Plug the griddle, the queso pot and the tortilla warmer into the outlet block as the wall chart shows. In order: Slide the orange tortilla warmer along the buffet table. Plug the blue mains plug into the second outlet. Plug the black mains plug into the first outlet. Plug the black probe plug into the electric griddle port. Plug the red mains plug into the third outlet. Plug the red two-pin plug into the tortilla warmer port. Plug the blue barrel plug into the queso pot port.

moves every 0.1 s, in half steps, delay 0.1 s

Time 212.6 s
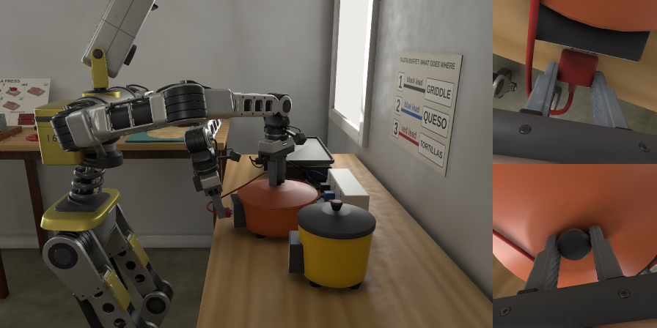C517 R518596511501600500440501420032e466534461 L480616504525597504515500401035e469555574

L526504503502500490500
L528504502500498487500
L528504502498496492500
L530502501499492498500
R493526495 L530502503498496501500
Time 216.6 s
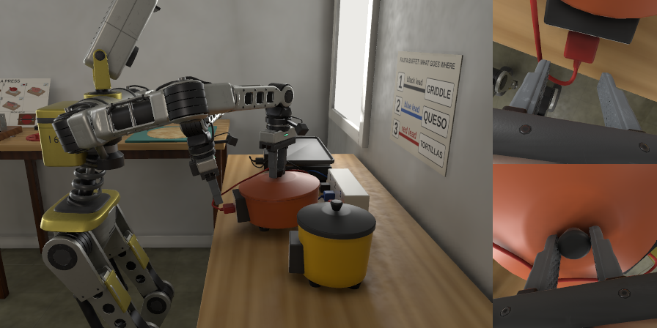C517 R518589510499600500440500420037e465530461 L478605504525597504515500401052e469548574

R496462500497500499500 L481406498e495446498
R497468499 L488388497
R498472501 L493392499e488432497
R498488501 L496420500e486438498
L500450500e489458501
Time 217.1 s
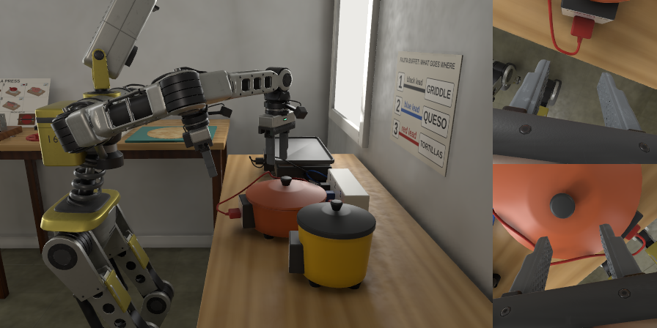C517 R518578511501600500440500420052e464527462 L474580504526597503515499401052e466533573

L500478500e495482498
L500492500
hold
hold
hold
hold
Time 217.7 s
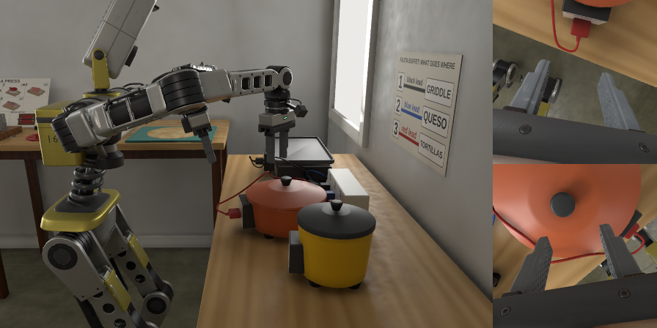C517 R518579511501600500440500420052e464527462 L474576504525597504515500401052e466530573

L502500499
L504500498
hold
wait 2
B504500497
B514500490
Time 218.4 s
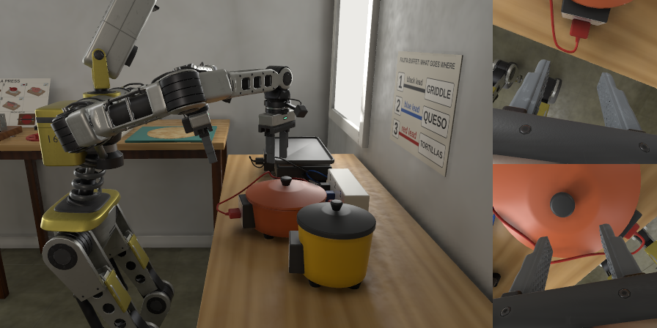C517 R518579511501600499440500420052e464527462 L475576503526597504515500401052e465530573

B527500480
B541499470
R503502496 B551498461
B558497456
B561497454
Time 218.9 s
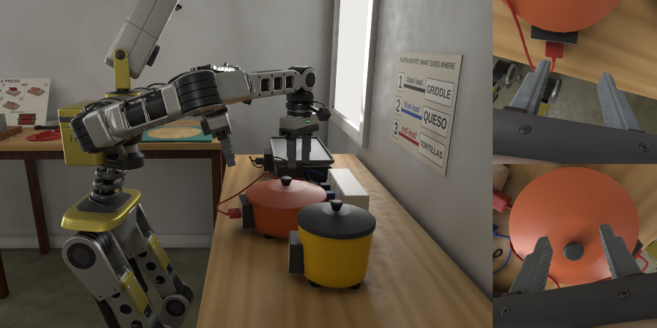C517 R534579496501600499432500426052e474527455 L490576493526597501505500400052e484530565

B560498454
B555498458
B546498464
B535499473
B522500483
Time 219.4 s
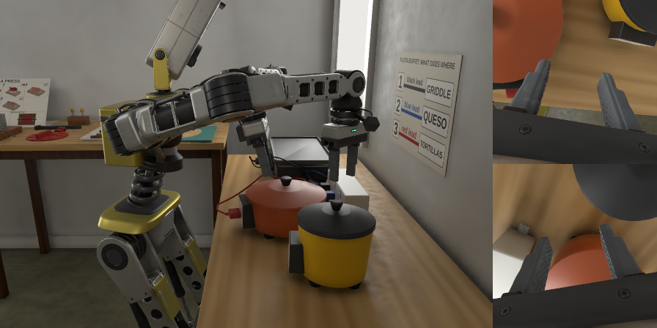C517 R555579471501600499422500438052e490527439 L512576475525597497490500401052e518530546

R500498504 L497498504
hold
R496498502
hold
hold
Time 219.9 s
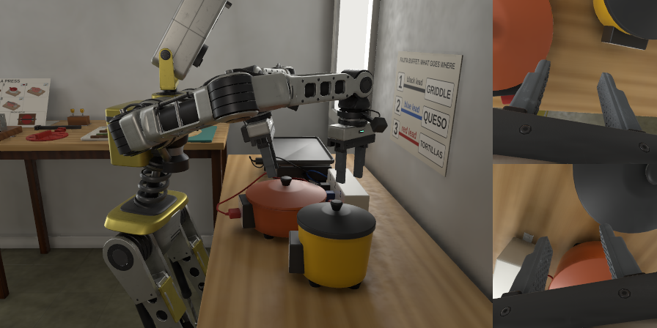C517 R557579468501600499421500439052e492527436 L513576473525597496488500401052e524530543

hold
hold
R497486488 L500500500500500500478
R492468475
R484442450
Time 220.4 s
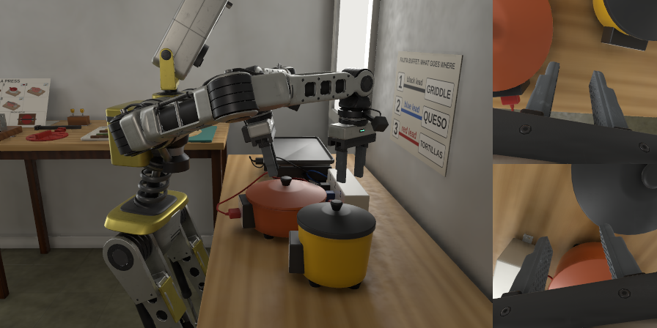C517 R556575465501600499421500439052e491525435 L514576473525597496488500401030e524530543

R478426426 L503500501
R473432404 L515500504501496502500
R470454392 L534502510499492503500
R467494387 L566504521498486505500
R468528389 L593504531497480508500
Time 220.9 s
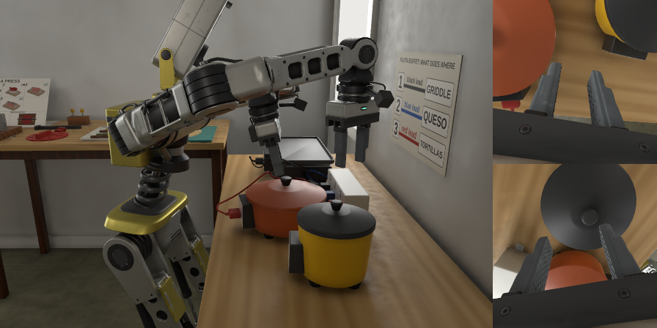C517 R550562443501600500421501439052e483522427 L519576475524597497492499400030e525531544

R472560400e456528450 L609506541498476510500
R477576416 L610510549500474509500
R483566442 L608514558499474507500
R489544463 L605516565497476508500
R495520485 L601518571497476508500e519512553
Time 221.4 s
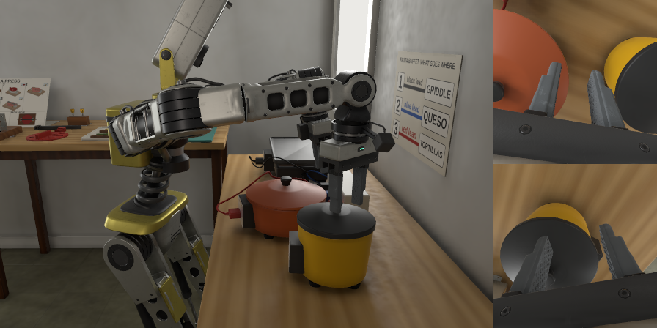C517 R544578420501600500421500439052e472530414 L550579489515599500517497401030e533537560

R498506496 L597520575499476507500e516512550
L590520581501476506500e513514549
L584522586499476507500e512518552
L580526590499476507500e508516554
L575528595501478506500
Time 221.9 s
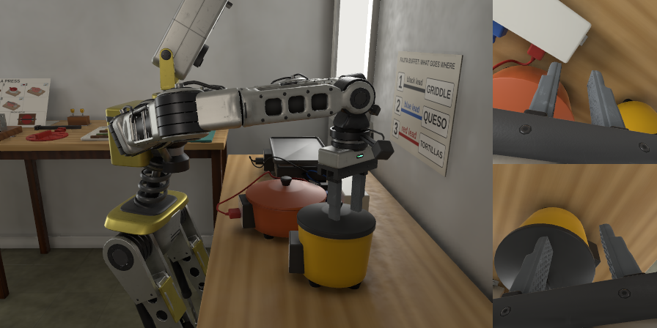C517 R543579420501600499421500439052e471530413 L574585512508600502539498408030e537541574

L568530598501478506500
L561530604501478506500
L557528608500478504500
L549530610500478504500
L543530610501478506500e495512549
